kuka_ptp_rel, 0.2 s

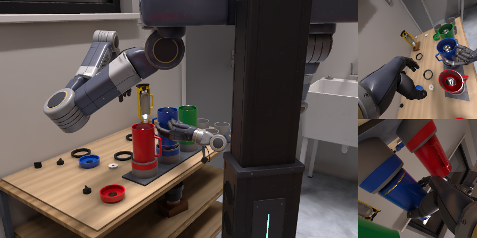R joints 14 39 -115 66 -107 -50 57, 462 152 181, 92 30 24, -31 95 1, 79, tips 15 0 125, 24 94 126, 7 93 125, -10 43 55, -22 42 51. L joints 90 61 -69 120 69 -84 4, 402 326 327, -1 0 -100, -97 25 1, 68, tips 15 -5 124, 24 -89 125, 7 -89 125, -10 -40 66, -21 -39 59. Torso joints 669. Base. Camera -784 312 615, 94 -15 -31, -16 -99 -1

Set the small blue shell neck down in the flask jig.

R: PTP_REL {A1 -2.33, A2 -0.75, A3 0.37, A4 -3.72, A5 -0.71, A6 -1.91, A7 2.04}
R: GRIP(64.3)
L: PTP_REL {A1 -0.04, A2 0.01, A3 -0.01, A4 -0.05, A5 -0.01, A6 0.01, A7 -0.01}
L: GRIP(68.6)
